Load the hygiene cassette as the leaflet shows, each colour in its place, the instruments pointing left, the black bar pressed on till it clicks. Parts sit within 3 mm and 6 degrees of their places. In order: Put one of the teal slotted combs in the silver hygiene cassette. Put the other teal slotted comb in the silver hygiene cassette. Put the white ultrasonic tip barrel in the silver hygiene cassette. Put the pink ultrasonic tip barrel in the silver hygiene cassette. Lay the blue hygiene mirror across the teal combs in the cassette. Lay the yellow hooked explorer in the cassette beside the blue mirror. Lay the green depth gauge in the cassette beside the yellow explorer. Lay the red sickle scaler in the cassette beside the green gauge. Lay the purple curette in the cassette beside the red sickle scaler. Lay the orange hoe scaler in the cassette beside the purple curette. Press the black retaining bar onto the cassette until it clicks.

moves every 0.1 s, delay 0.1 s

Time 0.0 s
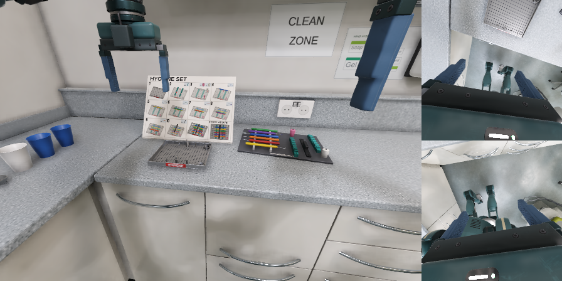C526 R552511288500600500600500494110e604487243 L460519354500600500600500493110e434490288 E503526

hold
R501502501
R505509506
R512521513499501500500e513513510
R520536519e520523516
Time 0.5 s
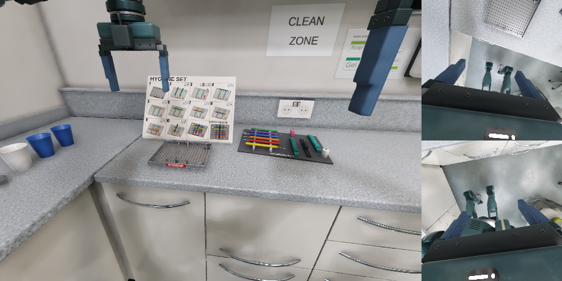C526 R556518292500600500600500493110e606490245 L460519354500600500600500493110e434490288 E503526

R525549523499501500500e526532517
R527559523499502500500e529540516
R527564519e529544513
R526565513500501500500e527545507
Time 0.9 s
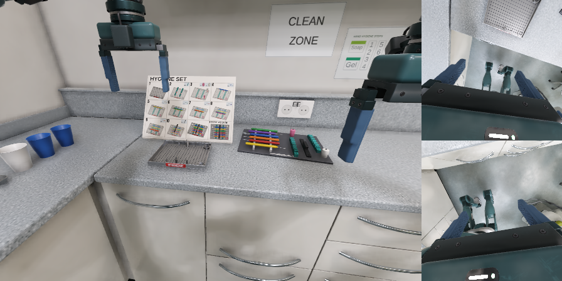C526 R566539300499600498600500491110e618506252 L460519354500600500600500493110e434490287 E503526

R523560507501501499500e523541501
R518551502e519536497
R513539499501501500500e514528495
R508525499e508518496
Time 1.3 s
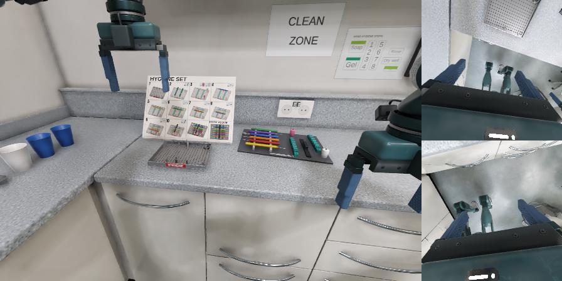C526 R574563302500600500599500489110e626521251 L460519354500600500600500493110e434490287 E503526

R503511499
hold
R500499500
hold
hold
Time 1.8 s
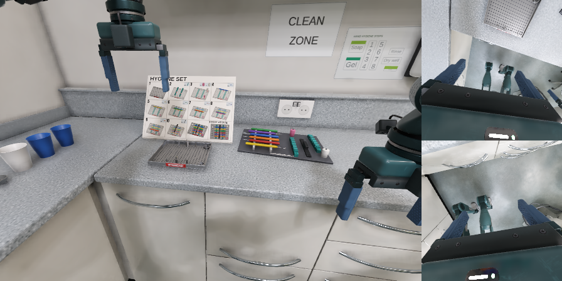C526 R575564302500600500599500489110e627523250 L460519354500600500600500493110e434490288 E503526

B505498504
R500500500 B515494515
B529488528
B541483540
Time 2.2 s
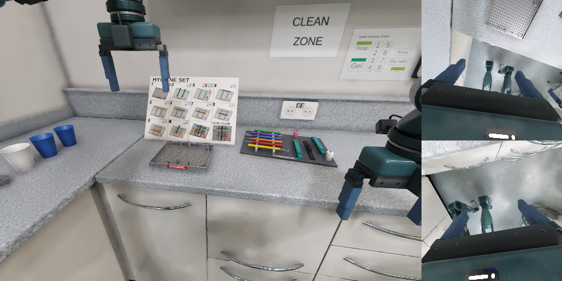C526 R575564302500600500599500489110e627523251 L460519354500600500600500493110e435490288 E503526

B550480548
B556478554
B557478555
B554479552
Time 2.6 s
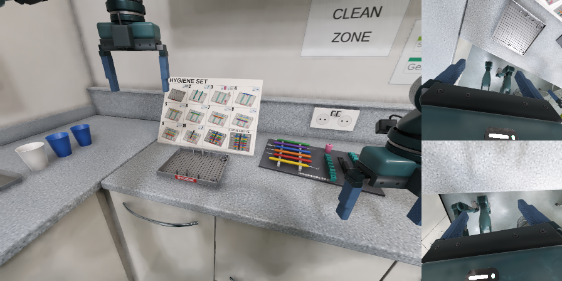C526 R574564302500600500599500489110e626523245 L460519354500600500600500493110e434490286 E503526

B548482547
B538485538
B525490525
B512495512
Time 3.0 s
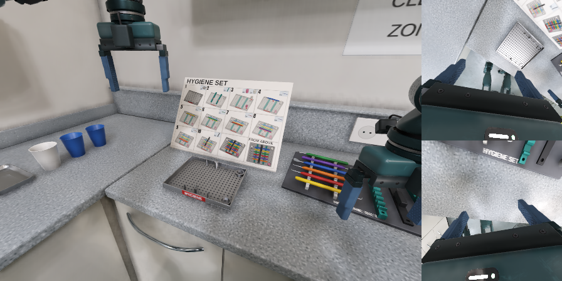C526 R574564302500600499599500489110e627523249 L460519354500600500600500493110e434490287 E503526

hold
hold
hold
hold
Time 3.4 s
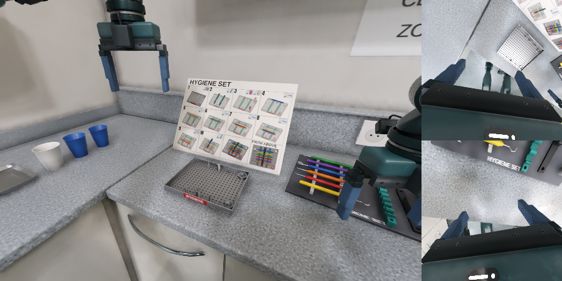C526 R575564302500600500599500489110e627523251 L460519354500600500600500493110e435490288 E503526

hold
hold
E494500
E474502
E445505
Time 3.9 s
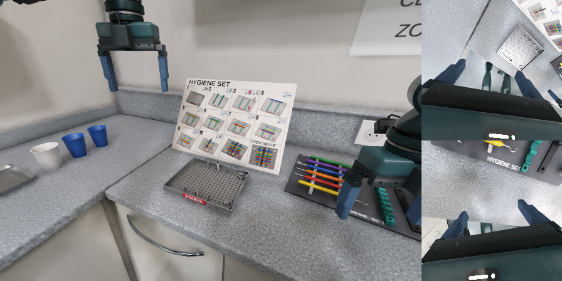C526 R570564306500600500600500495110e626523257 L453519351500600500600500499110e431490284 E500526

E422507
E419508
E439506
hold
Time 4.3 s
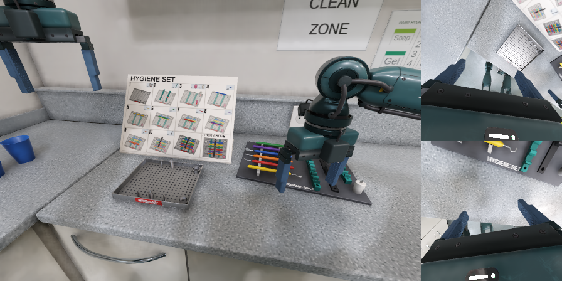C528 R545564323500600500597500523110e612522292 L420518334500600500596500527110e418489263 E484528

hold
hold
hold
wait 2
R503498506500501500460 L501504493500499500500
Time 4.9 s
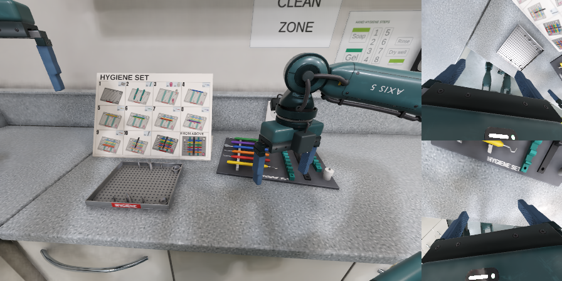C528 R540563325500600500596500528110e608522297 L415518329500600500595500532110e416489259 E481528

R508495513500503500460 L501508485500498500500e481496481
R515491525500510500460 L502514471500496500500e466498468
R521489537500517500460 L503519461500494500500e458502460
R527494547500522499460 L505522453500493500500e460504456
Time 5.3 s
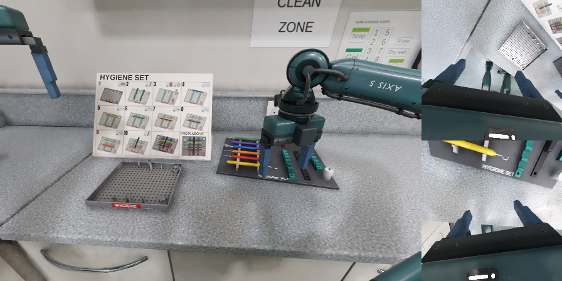C528 R545561333500600499598501518084e609522297 L415523321500600500593500536110e404488246 E481528

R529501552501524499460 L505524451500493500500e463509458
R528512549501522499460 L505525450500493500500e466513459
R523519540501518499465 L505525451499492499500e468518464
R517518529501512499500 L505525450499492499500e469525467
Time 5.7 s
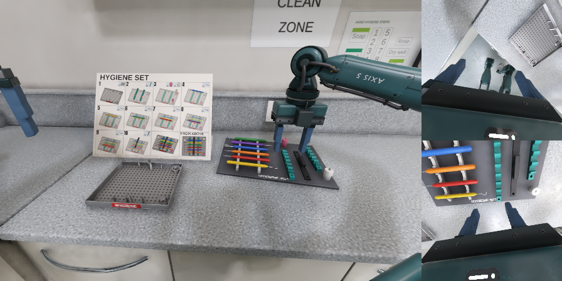C528 R558564354500600499599500483044e606523300 L418535297500600501588500547110e388493229 E481528

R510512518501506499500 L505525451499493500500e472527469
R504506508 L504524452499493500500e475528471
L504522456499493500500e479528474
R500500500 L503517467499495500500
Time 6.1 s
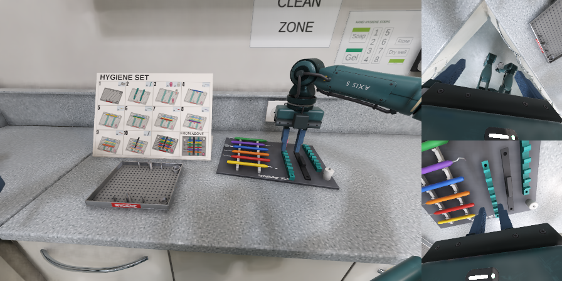C528 R560567359500600500597500478027e606524301 L419544277500600501583500556110e377505216 E481528

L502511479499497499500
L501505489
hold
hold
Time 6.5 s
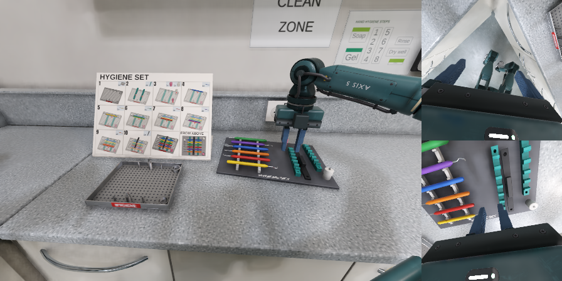C528 R560566359500600500597499478027e606524301 L420547271500600501581499558110e375509213 E481528

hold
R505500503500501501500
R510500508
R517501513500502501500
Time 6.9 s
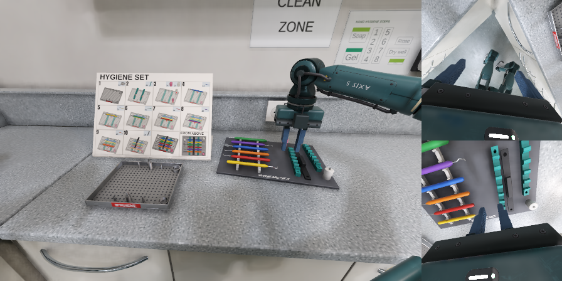C528 R563566361499600500597500477027e606524301 L420547272500600500581499558110e375509213 E481528

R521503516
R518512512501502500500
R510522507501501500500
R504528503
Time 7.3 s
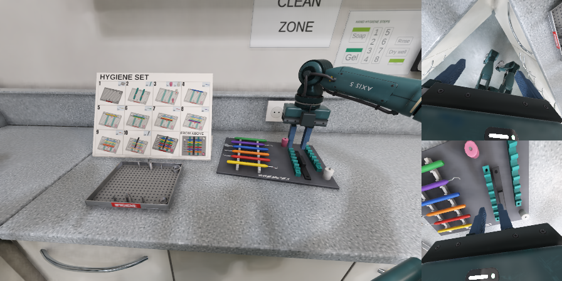C528 R569570365499600500597501474027e607527301 L420547272500600500581499558110e375509213 E481528

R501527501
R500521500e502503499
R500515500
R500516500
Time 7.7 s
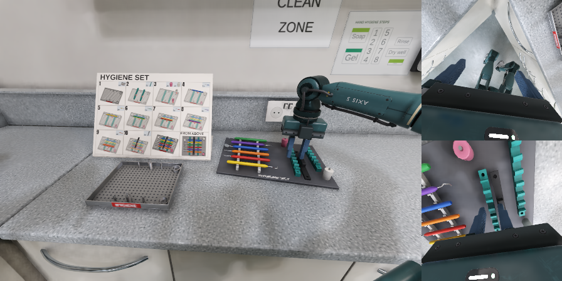C528 R570577367499600501597501475027e607528302 L420547272500600501581499558110e375509213 E481528

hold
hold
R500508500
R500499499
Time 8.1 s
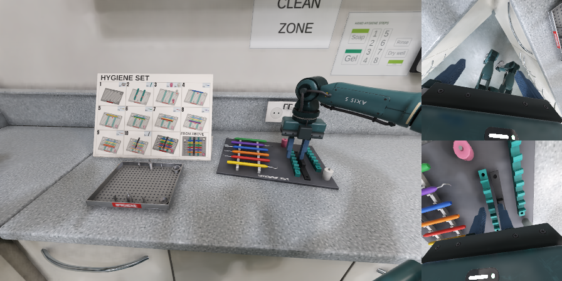C528 R570577366501600501597500475027e607528302 L420548272500600500581499558110e375509213 E481528

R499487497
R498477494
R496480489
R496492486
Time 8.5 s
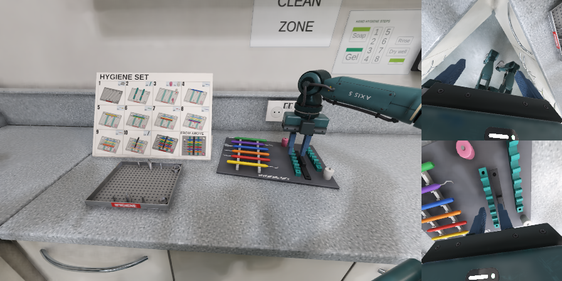C528 R569571364499600501597501475027e608527300 L420547272500600500581499558110e375509213 E481528

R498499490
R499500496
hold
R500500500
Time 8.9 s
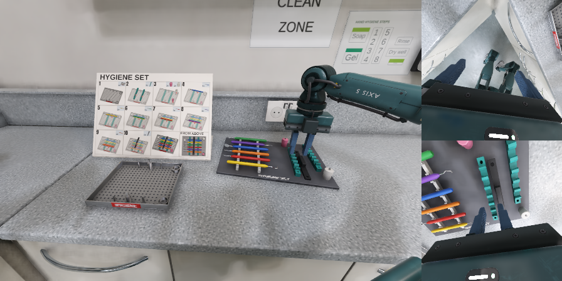C528 R568570361499600501597501475027e609527299 L420547272500600500581500558110e375509213 E481528

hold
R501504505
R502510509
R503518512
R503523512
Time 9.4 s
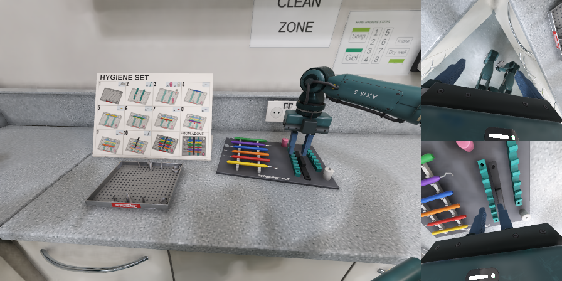C528 R569574364499600500597501475027e608528300 L420547272500600500581499558110e375509213 E481528

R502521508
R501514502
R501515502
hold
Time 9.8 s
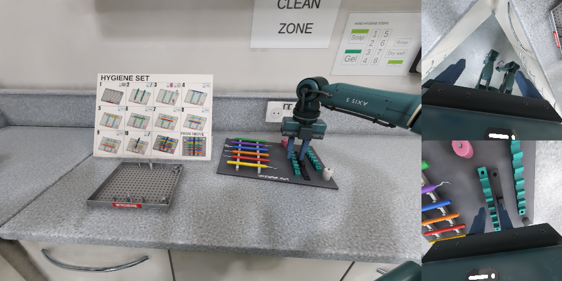C528 R569577366499600501597501475027e608529302 L420547272500600501581499558110e375509214 E481528

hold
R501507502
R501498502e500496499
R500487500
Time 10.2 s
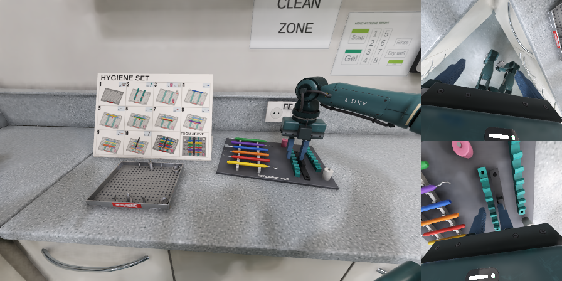C528 R569577366500600500597500474027e607528301 L420547272500600500581499558110e375509213 E481528

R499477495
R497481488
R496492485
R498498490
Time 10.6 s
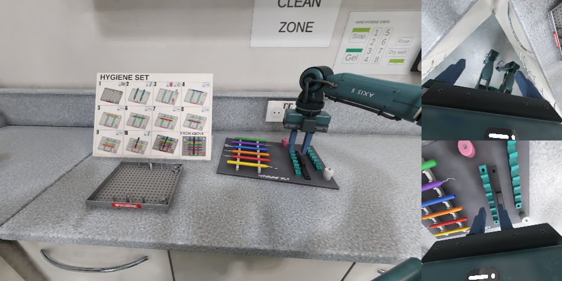C528 R568570361499600501597501475027e609527299 L420547272500600500581500558110e375509213 E481528

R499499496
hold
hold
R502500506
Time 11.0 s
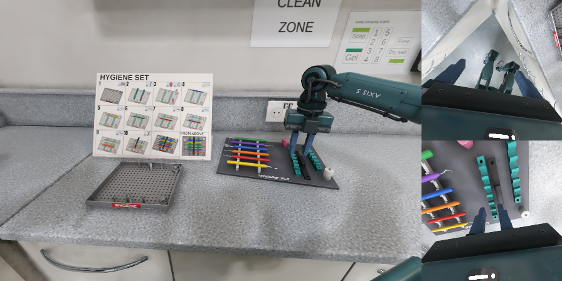C528 R568570360499600501597501475027e609527298 L420547272500600500581500558110e375509213 E481528

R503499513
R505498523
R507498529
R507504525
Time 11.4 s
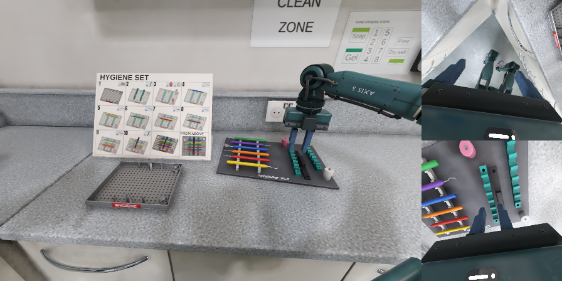C528 R570570367499600500597501475027e605526303 L420547272500600500581499558110e375509213 E481528

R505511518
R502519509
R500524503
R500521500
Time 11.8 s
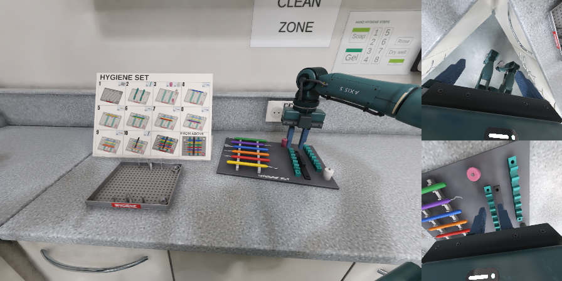C528 R572575374499600500597501475027e603528306 L420547272500600500581499558110e375509213 E481528

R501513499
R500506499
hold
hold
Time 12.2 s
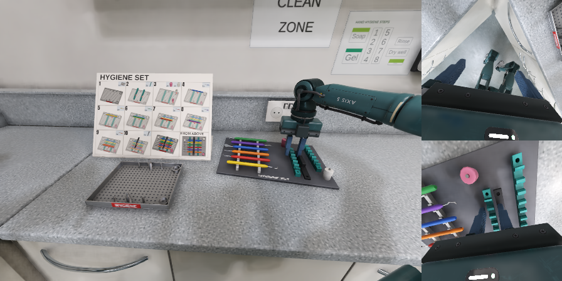C528 R572580374499600500597501475027e603529305 L420547272500600500581499558110e375509213 E481528

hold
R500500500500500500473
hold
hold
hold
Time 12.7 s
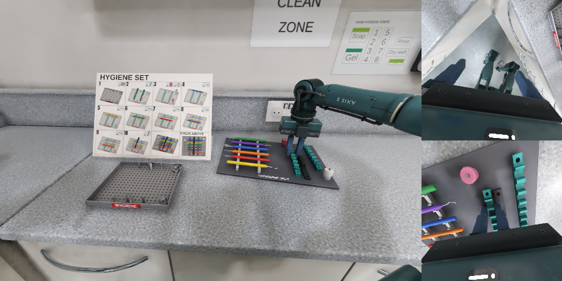C528 R572580374499600501597501475014e603529305 L420547272500600500581499558110e375509213 E481528

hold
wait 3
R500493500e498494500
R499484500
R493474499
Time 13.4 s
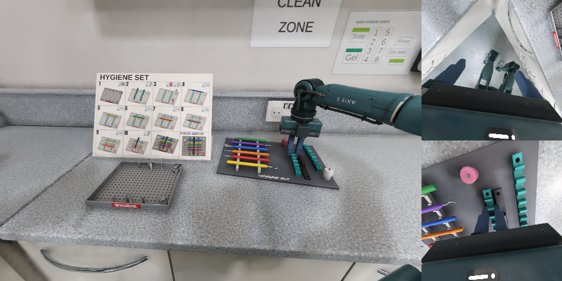C528 R572577374499600501597501475013e603527305 L420547272500600500581500558110e375509213 E481528

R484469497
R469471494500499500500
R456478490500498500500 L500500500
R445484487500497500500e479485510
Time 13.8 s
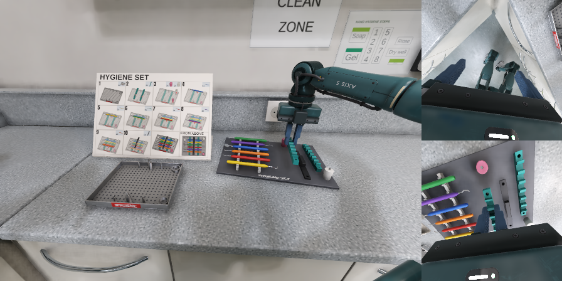C528 R559565371499600501597501476013e598522307 L420547272500600500581500558110e375509213 E481528

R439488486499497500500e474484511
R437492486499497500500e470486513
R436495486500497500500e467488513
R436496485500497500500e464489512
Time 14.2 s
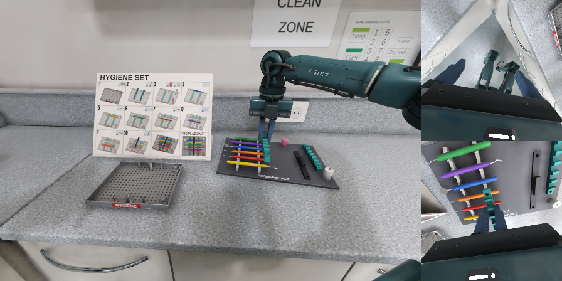C528 R536562366500600500598500480013e585516313 L420547272500600500581500558110e375509213 E481528

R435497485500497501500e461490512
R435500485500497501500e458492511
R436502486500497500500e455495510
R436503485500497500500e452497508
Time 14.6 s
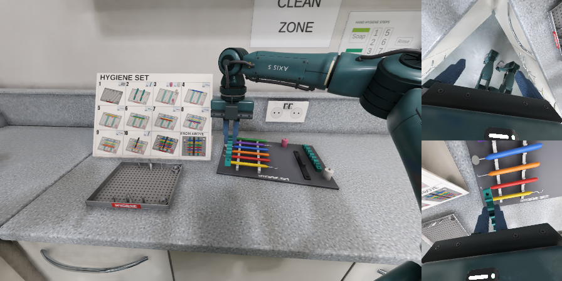C528 R505561359500600500599500485013e567512318 L420547272500600500581500558110e375509213 E481528

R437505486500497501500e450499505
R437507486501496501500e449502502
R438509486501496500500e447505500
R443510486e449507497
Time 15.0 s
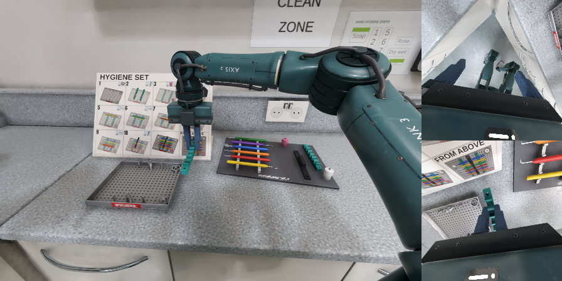C528 R478564354500600500599500490013e545513320 L420547272500600500581500558110e375509213 E481528

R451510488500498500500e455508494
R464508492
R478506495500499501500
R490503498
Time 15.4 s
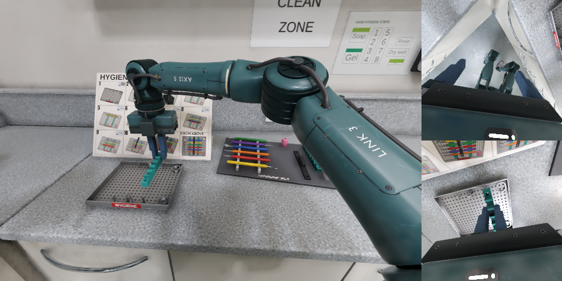C528 R462568350500600500600500492013e529516318 L420547272500600500581500558110e375509213 E481528

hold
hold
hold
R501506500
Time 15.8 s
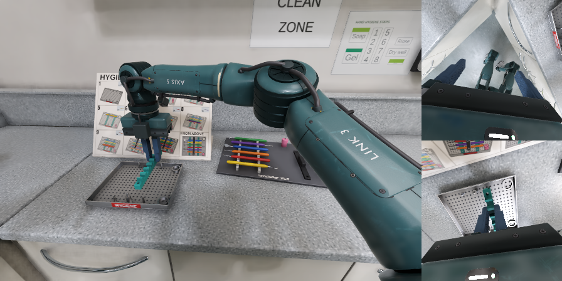C528 R461568350500600500600500492013e529516318 L420547272500600500581500558110e375509213 E481528

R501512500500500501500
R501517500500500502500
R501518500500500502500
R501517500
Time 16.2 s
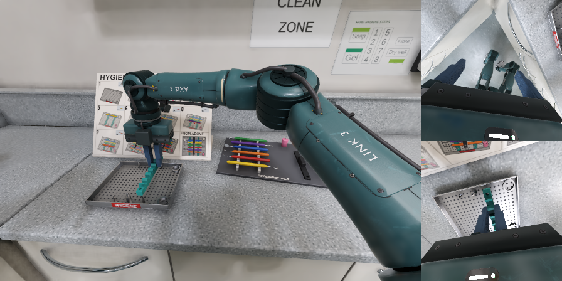C528 R462575350498600500600502492013e531519319 L420547272500600500581499558110e375509213 E481528

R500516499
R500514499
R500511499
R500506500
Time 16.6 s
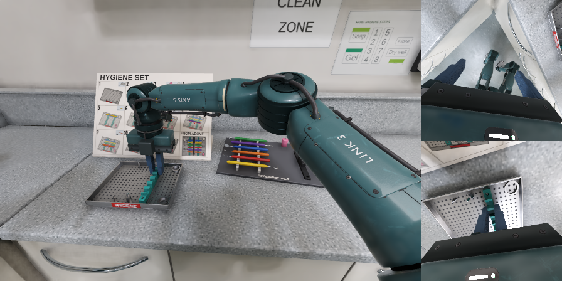C528 R462580350498600500600502492013e532521320 L420547272500600500581499558110e375509213 E481528

hold
hold
R500501500500500500511
hold
hold
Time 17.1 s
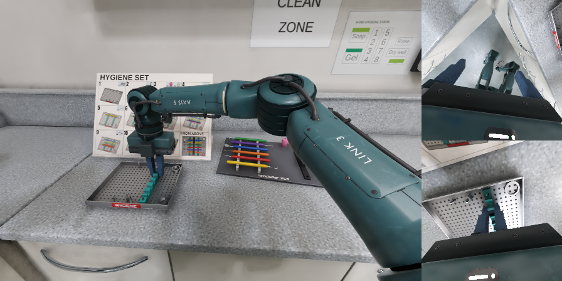C528 R462581350498600500600502492020e532522321 L420547272500600500581499558110e375509213 E481528

hold
hold
hold
R500493500
R501486500
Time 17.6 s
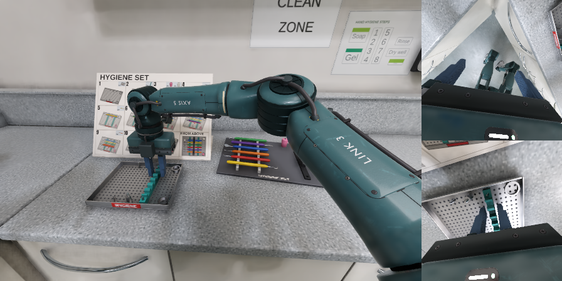C528 R462580350498600500600502492024e532521320 L420547272500600500581500558110e375509213 E481528

R505479501
R513476502
R527477505
R542481506500501500503e539485502
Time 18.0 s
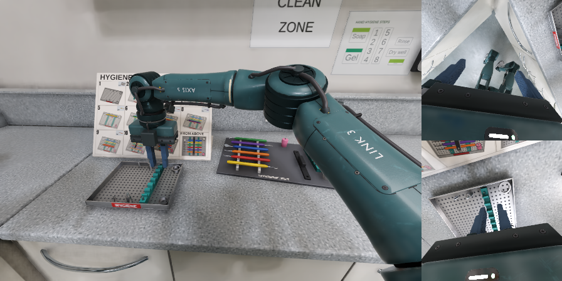C528 R470570351497600500600503492025e538517320 L420547272500600500581499558110e375509213 E481528

R554485508499502500500e550487501
R562489509499502500500e555491499
R565492510500502499500
R565493509500502499500
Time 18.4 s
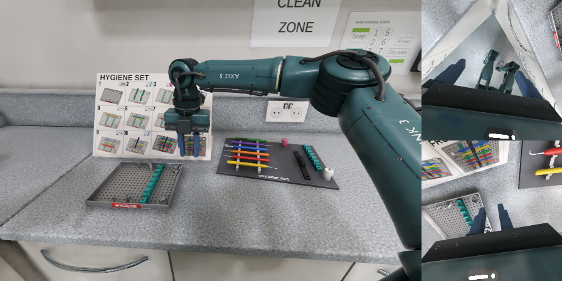C528 R496565354497600501599503489027e561513319 L420547272500600500581499558110e375509213 E481528

R564495509
R565497510499502499500
R565498509499502499500e546506486
R565499509500502499500e544507483
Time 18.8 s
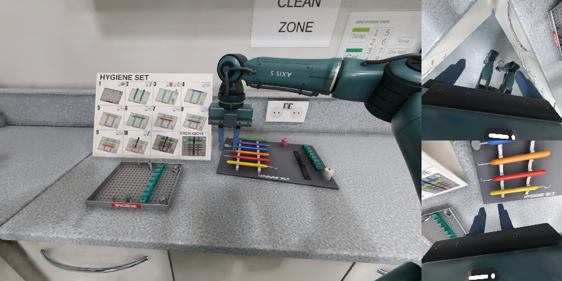C528 R524564358498600500599502486027e582515314 L420547272500600500581499558110e375509213 E481528

R565501509500502499500e541511482
R565503510e538514482
R565504510500502499500e534514482
R565505510500502499500e530514482
